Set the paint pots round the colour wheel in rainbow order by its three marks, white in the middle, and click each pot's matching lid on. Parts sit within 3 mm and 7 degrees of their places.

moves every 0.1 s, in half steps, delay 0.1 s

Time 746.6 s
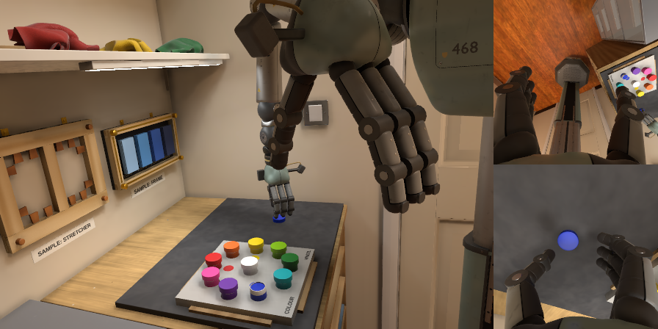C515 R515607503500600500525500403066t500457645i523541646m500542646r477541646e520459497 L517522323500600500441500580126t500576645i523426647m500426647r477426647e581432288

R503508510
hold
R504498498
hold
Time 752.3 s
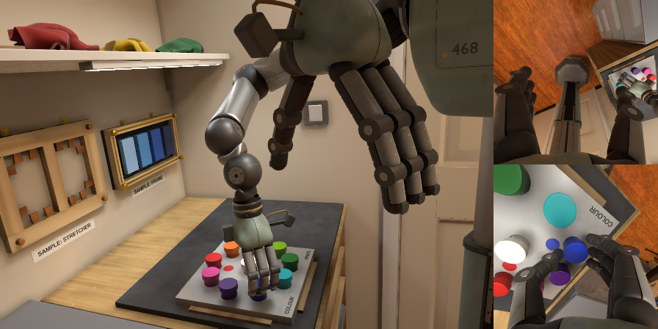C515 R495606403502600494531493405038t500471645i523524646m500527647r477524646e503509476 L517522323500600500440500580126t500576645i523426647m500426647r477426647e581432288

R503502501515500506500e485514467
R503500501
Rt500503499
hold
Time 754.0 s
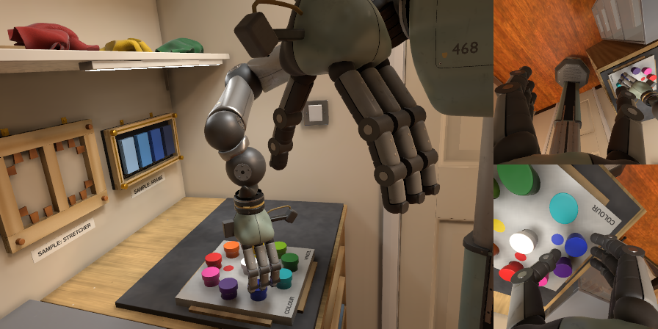C515 R495601403500600500531500405046t500467645i523531647m500531647r477531647e499506472 L517522323500600500441500580126t500576645i523426647m500426647r477426647e581432288

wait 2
Rt500509500i500495500m500494500r500495500
Rt500504502i500497501m500497501r500497501
Rt500505502i500497501m500497501r500497501
Rt500505501i500497501m500497501r500497501
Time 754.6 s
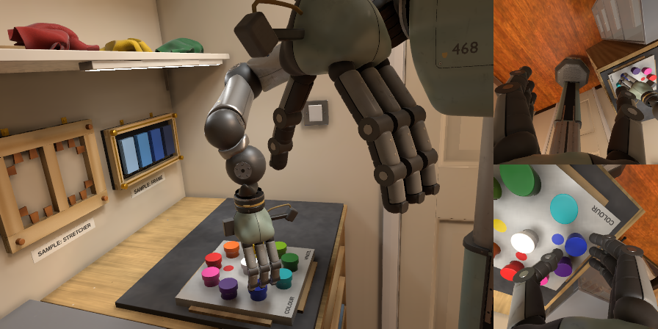C515 R495601403500600500531500405039t500471646i523528647m500528648r477528647e499506472 L517522323500600500441500580126t500576645i523426647m500426647r477426647e581432288

Rt500507500i500497501m500497501r500497501
Rt500508500i500497501m500497501r500497501
Rt500508500i500497501m500496501r500497501
Rt500508499i500496500m500495500r500496500
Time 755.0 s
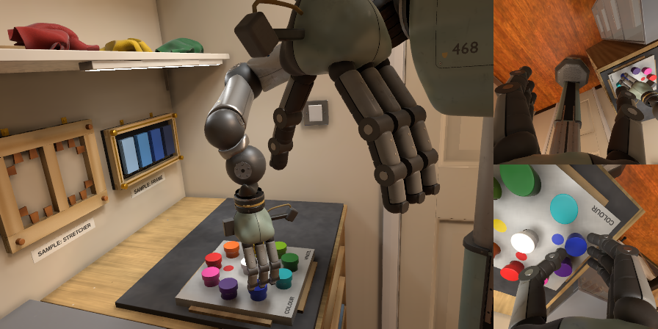C515 R495601403500600500531500405029t500478647i523525648m500525649r477525648e499506472 L517522323500600500441500580126t500576645i523426647m500426647r477426647e581432288

Rt500509499i500495500m500494500r500495500
Rt500509498i500495500m500494499r500495500
Ri500495500m500494499r500495500
Rt500504499i500495500m500494499r500495500
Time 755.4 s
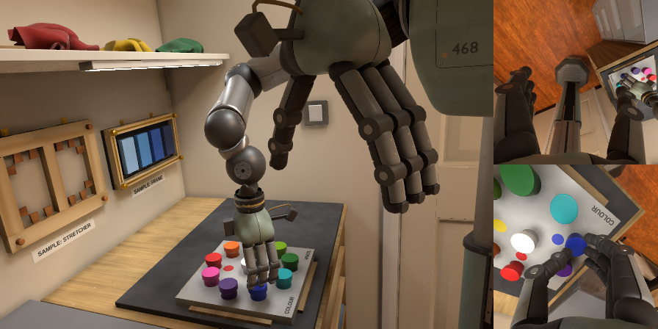C515 R495601403500600500531500405013t500487645i523520649m500519649r477520648e499506472 L517522323500600500441500580126t500576645i523426647m500426647r477426647e581432288

Ri500494499m500494499r500494499
R502500499i500494499m500494499r500494499
R500506500i500494499m500495499r500494499
R502520499i500494499m500495499r500494499
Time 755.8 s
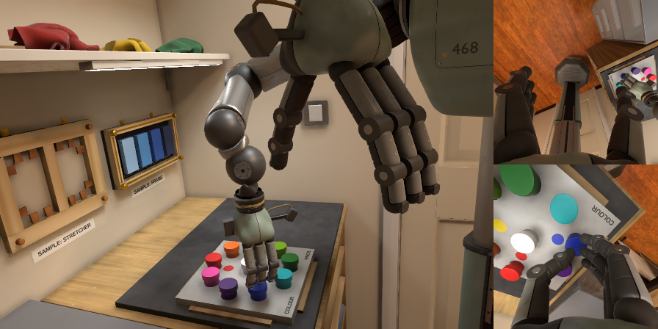C515 R495601403500600500531500405004t500490645i523514648m500512647r477514648e499507472 L517522323500600500441500580126t500576645i523426647m500426647r477426647e581432288

R502530499i500495499r500495499
R504530498
R503532501r500497499
R501534502i500497499m500499500r500498500
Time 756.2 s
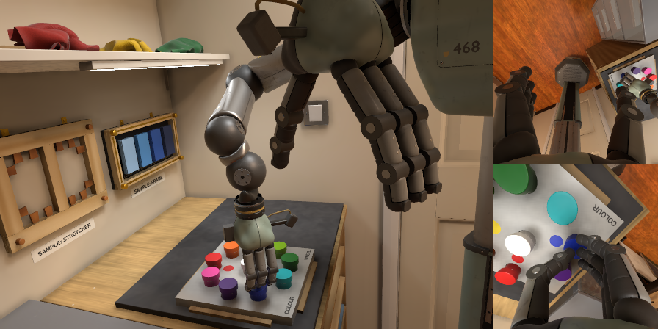C515 R495604403499600500531500405001t500489644i523509647m500509646r477509646e499508471 L518522323499600500441500580126t500576645i523426647m500426647r477426647e581432288

Ri500497499
Ri500496499
hold
R502528504i500495498
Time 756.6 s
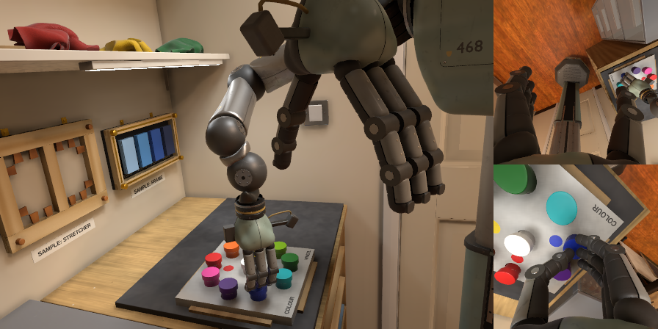C515 R495604403499600500531501405001t500489644i523508647m500508646r477509646e499508471 L517522323499600500441500580126t500576645i523426647m500426647r477426647e581432288

R502500504
R500470504e495478507
R496458505i500501500e492468507
R489466504i500503501e495476503
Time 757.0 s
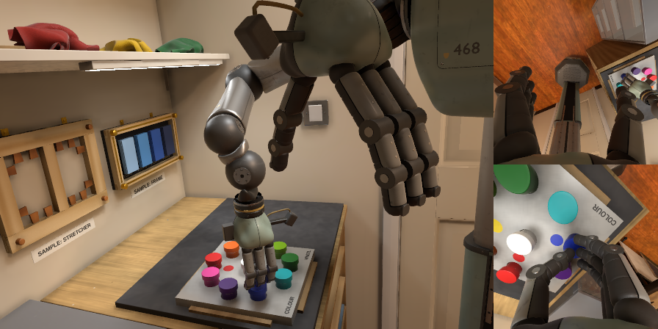C515 R494601403500600500531500405000t500490645i523505645m500508646r477508647e498505472 L516523323500600500440500580126t500576645i523426647m500426647r477426647e581432289

R473486508e496484502
R451500511
R440516515
R443526513
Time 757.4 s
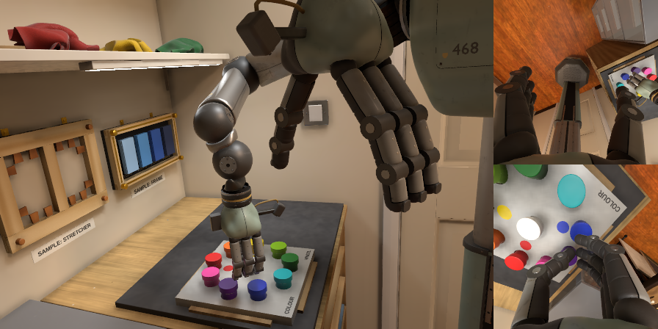C515 R486599405500600500531500405000t500490645i523508646m500508646r477508647e498502472 L517522323499600500441500580126t500576645i523426647m500426647r477426647e581432288

R467532506
R491534500
R504530500
R505536502i500501501
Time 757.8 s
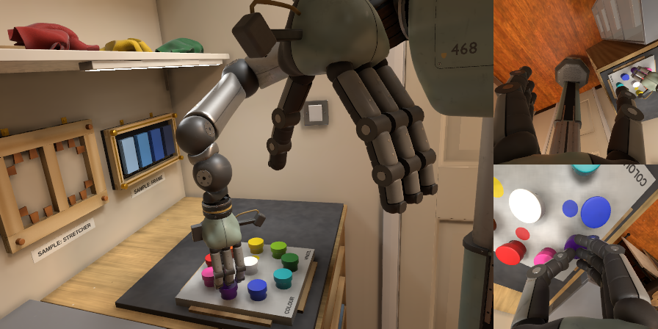C515 R479604407500600500531500405000t500490644i523507646m500507646r477507646e498504471 L517522323500600500441500580126t500576645i523426647m500426647r477426647e581432288

Ri500502502
R504536503i500502502
hold
hold
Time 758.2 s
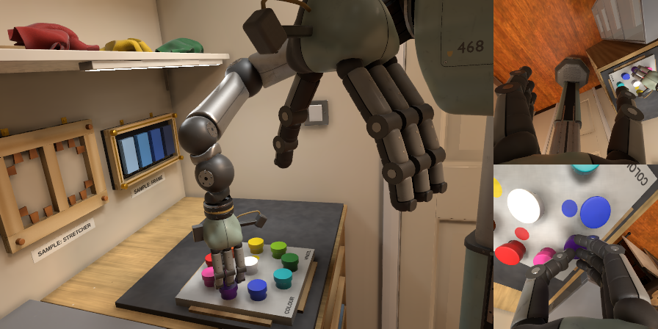C515 R479604407499600500531501405000t500490644i523507646m500507646r477507646e498504471 L518522323499600500441500580126t500576645i523426647m500426647r477426647e581432289

R505500504
R505470504
R497460506i500501500
R493464513
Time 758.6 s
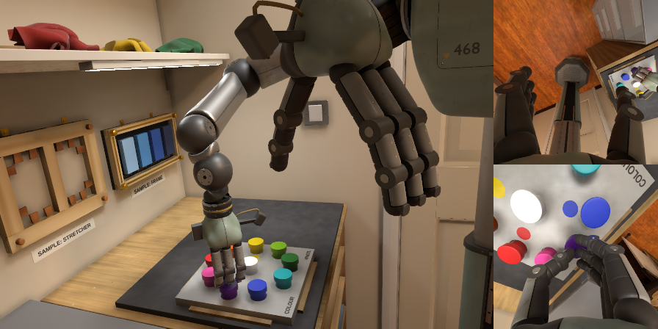C515 R478601407500600500531500405000t500490645i523508647m500508646r477507646e498502473 L516523323500600500440500580126t500576645i523426647m500426647r477426647e581432289

R485482531
R471498543
R462516548
R460528544
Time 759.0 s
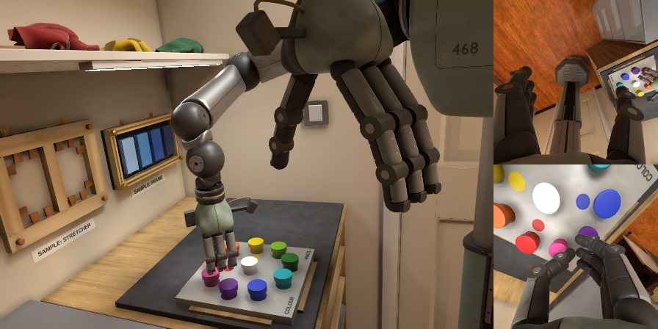C515 R473599414500600500531500405000t500490645i523508647m500508646r477507647e500499477 L517522323499600500441500580126t500576645i523426647m500426647r477426647e581432288

R476534527
R493536508
R504530498
R506536499i500500501
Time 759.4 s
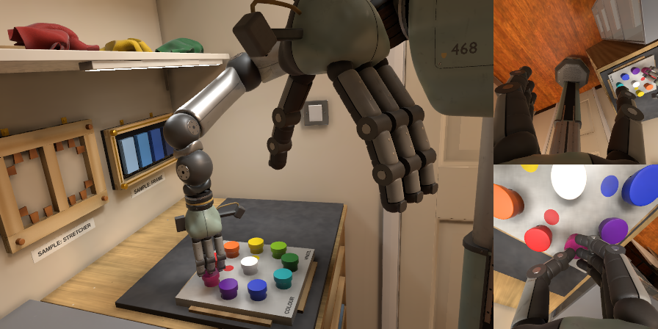C515 R468604419500600500531500405000t500490644i523508646m500508646r477507646e500500477 L517522323500600500441500580126t500576645i523426647m500426647r477426647e581432288

R504538500i500499501
Ri500498501
Ri500498501
R505538502499500498500i500497501
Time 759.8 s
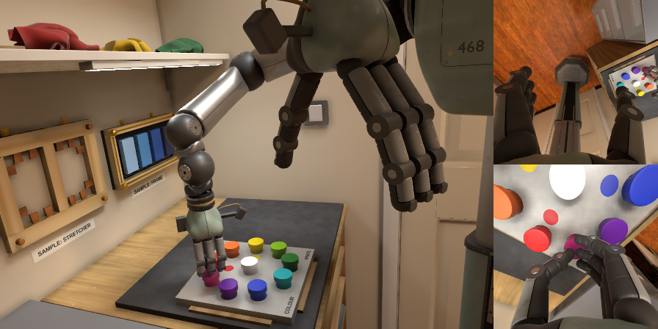C515 R468604419499600501531501405000t500489644i523507646m500507646r477507646e500501476 L518522323499600500441500580126t500576645i523426647m500426647r477426647e581432289

R504532503
R504502503
R504470503i500502502
R504460507i500505501
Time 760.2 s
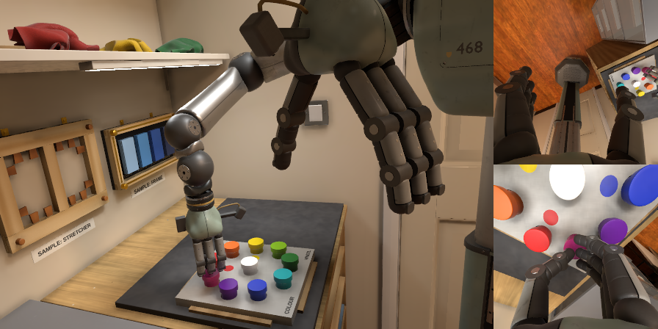C515 R468603419500600501531501405000t500490644i523506647m500507646r477507646e500500477 L517522323500600500440500580126t500576645i523426647m500426647r477426647e581432289

R507464517i500503500
R512484539
R508498557i500499499
R505514563
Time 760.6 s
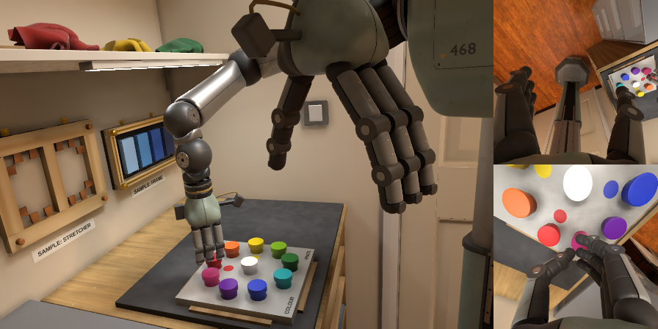C515 R469598426500600500531500405000t500490645i523509647m500507646r477507646e504494483 L517522323500600500441500580126t500576645i523426647m500426647r477426647e582432288

R500528559
R499536537
R501536511
R505530497
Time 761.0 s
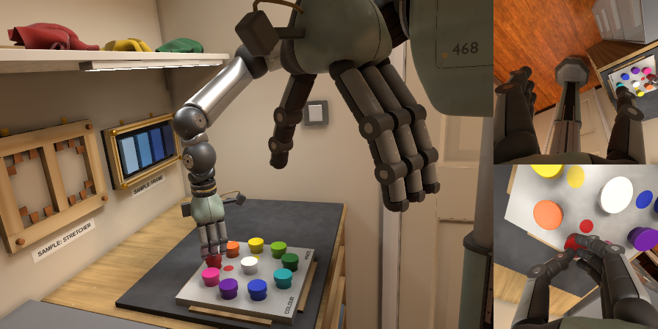C515 R468604436500600500531500405000t500490645i523508646m500507646r477507646e506493486 L517522323500600500441500580126t500576645i523426647m500426647r477426647e581432288

R505536497i500500501
R504538498i500500501
R504538500i500499501
Ri500498501
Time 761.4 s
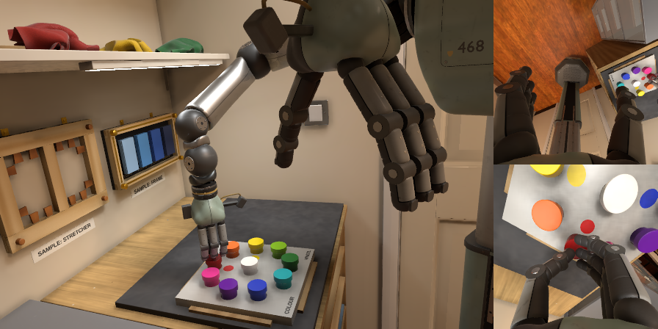C515 R468604436499600501531501405000t500490644i523507646m500507646r477507646e506494486 L518522323499600500441500580126t500576645i523426647m500426647r477426647e581432289

hold
R504532500
R504502500
R505470502i500502501
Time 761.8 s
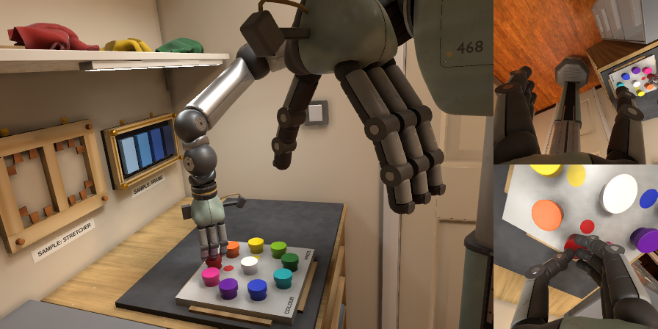C515 R469604435499600501531501405000t500489644i523507646m500507646r477506646e506494486 L517522323499600500441500580126t500576645i523426647m500426647r477426647e581432289

R507458505i500503501
R518464513i500502500
R536482528
R544498544
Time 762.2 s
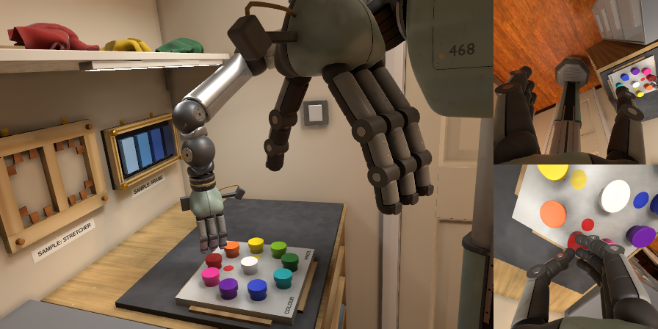C515 R470598438500600500531500405000t500490645i523508647m500507646r477507646e509488491 L516522323500600500441500580126t500576645i523426647m500426647r477426647e582432288

R544516551
R538528550
R522534529
R509534509
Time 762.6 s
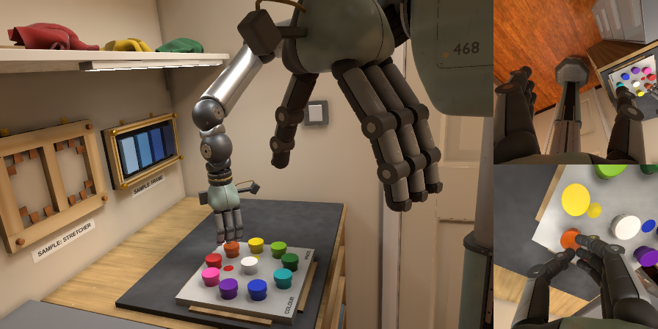C515 R479602448500600500531500405000t500490645i523508647m500507646r477507646e513483494 L517522323500600500441500580126t500576645i523426647m500426647r477426647e581432288

R504530498
R504534498
R504536500i500499501
Ri500498501
